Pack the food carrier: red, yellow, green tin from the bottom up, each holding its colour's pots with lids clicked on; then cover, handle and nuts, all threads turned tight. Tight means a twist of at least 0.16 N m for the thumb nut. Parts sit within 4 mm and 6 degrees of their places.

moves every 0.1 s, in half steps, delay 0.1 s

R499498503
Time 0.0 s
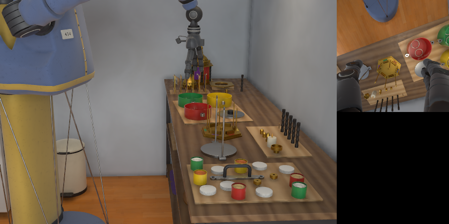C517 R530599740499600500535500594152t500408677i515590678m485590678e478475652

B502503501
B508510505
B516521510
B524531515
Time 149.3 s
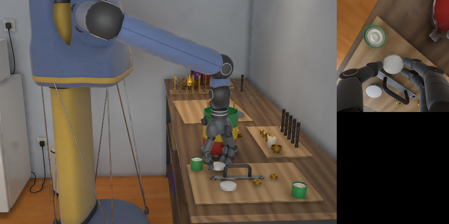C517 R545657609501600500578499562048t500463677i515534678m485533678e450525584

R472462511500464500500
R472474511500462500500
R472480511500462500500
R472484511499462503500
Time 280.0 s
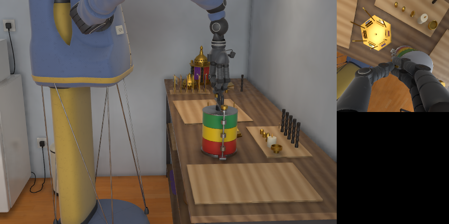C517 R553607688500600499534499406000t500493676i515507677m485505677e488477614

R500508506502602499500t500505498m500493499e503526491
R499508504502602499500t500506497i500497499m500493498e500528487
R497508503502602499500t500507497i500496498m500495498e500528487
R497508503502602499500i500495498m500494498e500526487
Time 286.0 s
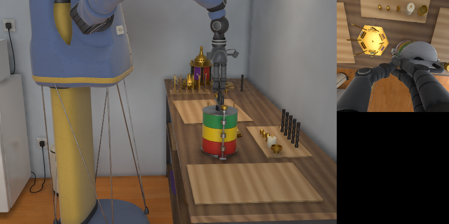C517 R553606688500600499516499401000t500496673i515505676m485504676e488475615

R496496501500400500500t500497501i500503501m500501501
R496500499500404500500t500495502i500504502m500503502
R496508501500438500500m500502501
R499516503500476500500i500502501e505524490
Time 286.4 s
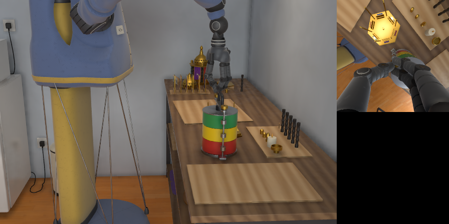C517 R552606688500600500575500434000t500492674i515508677m485506678e487472616

R499514503t500508497i500494497m500494497e505524490
R499508503500500500500t500518491i500487494m500487494e502516493
Rt500523487i500483492m500481491
Rt500519490i500488494m500484493
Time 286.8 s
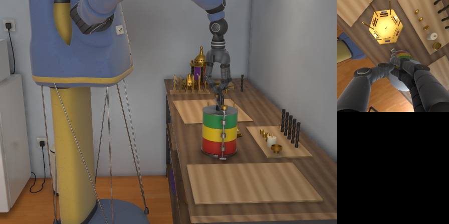C517 R552608688500600500579500438000t500493674i515503675m485503676e488474615

R500504500500506500500t500515493i500492496m500488495
R501506502500538500500t500511495i500495498m500491497
R501506502499574498500t500508497i500498499m500494498
R501506504499596498500e500520487
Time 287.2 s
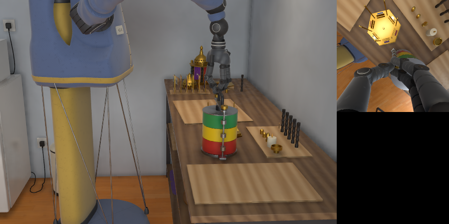C517 R552608688500600499560500420000t500493674i515503676m485502676e488476615

R501506504502602499500t500510496i500496498m500493498
R501506504502602499500t500511496m500494498e501522489
R499506503500602500500t500512496i500494498
R499506504500602500500t500512495m500491497
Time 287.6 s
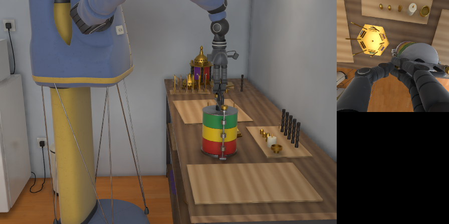C517 R553608688500600500492500400000t500494675i515504676m485503676e488479614

R499508504500602500500t500513494i500493497m500489496e503522491
R499508503500602500500i500492496e501520491
R499508503500602500500t500513493m500487495e501522489
R499508503502602499500t500514493i500491496e498524488
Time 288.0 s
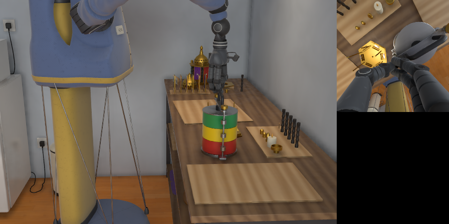C517 R554608688499600500435499424000t500494675i515504676m485504676e489481613

R499508503502602499500t500515492e498524488
R498508501500602500500i500490495m500486494e498524488
R498508501500604500500t500516491e499524490
R496508501500604500500i500489495m500485494e498524488
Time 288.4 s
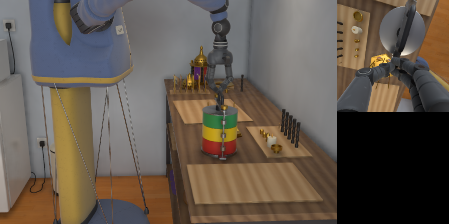C517 R554608687500600500400500496000t500494675i515504676m485503676e488484611

R495508504500602500500t500517490e498524488
R495508504500602500500t500518490i500489494m500484493e498524488
R494508502500602500500t500520489i500488494e499524490
R492506502501602502500m500484492e496520489
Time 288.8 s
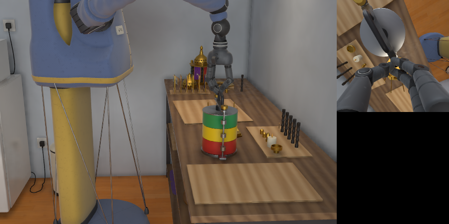C517 R555608686501600500423501564000t500494675i515502675m485502677e488487609

R490506503503602501500t500521488e494520487
R489506504503602501500t500522488i500488494m500484491e494522487
R489506505503602501500t500523487m500483491e496522489
R490506507503602501500i500487494e497522490
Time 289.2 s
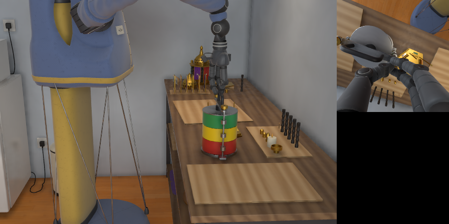C517 R554608686501600500476500597000t500493675i515502675m485501676e487489608

R490506509503602501500t500524486i500487493e496522489
R491506511502602499500m500483491e496522489
R492506513502600499500e500520492
R493506513502600499500e500520492
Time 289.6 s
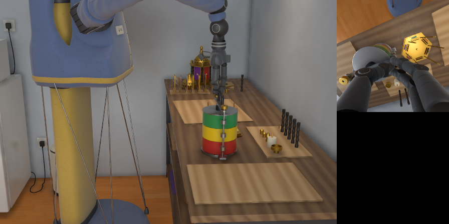C517 R553608685501600499546500589000t500493675i515502675m485500676e487491607

R496506514504598499500e498520492
R496506514504598499500e498520492
R498506513504598499500e498520492
R498506513504598499500e501522496
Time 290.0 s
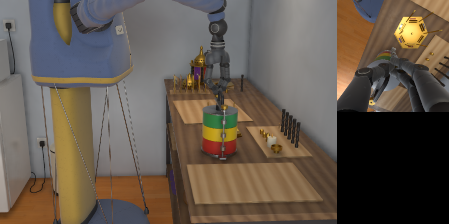C517 R552608686500600499593500538000t500493675i515502675m485500676e487493607

R500506513502600499500e500520492
R499500511502580499500e499506498
R501488510502540499500e492478502
R502482508502490499500e489468504
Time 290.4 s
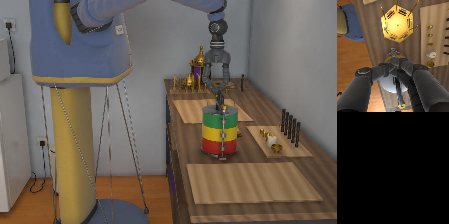C517 R552608687500600499597500477000t500494675i515502675m485500676e488492607

R501484504502442499500t500522488i500488494m500486492e487478500
R496492499500412500500t500520489i500488494m500486492e488490495
R495498497500404500500m500486492e490494495
R499498498499404498500
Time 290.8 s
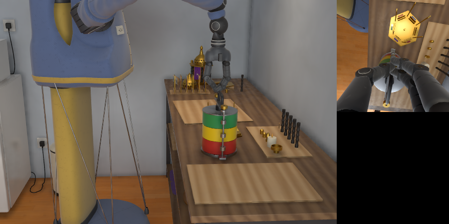C517 R552606687500600500598500522000t500495674i515503675m485502677e487489608

R502496499499404498500t500521488i500487493e496494499
R500498500498404501500m500485491
R501496502498404501500t500520489m500486492
R503498501500400500500t500515492i500492496m500490495e496494501
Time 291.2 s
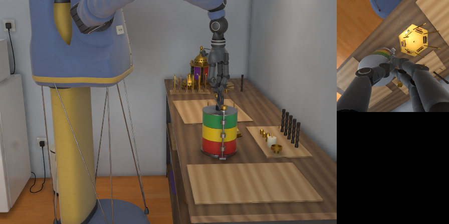C517 R552606687500600500554500584000t500495674i515503675m485502676e486487608

R503498501500400500500t500509495i500496498m500495497
R501498502498400501500t500503498i500501500m500499499
R501496502497400499500t500497501i500505502m500504501e502490506
R503496503499404498500t500496500
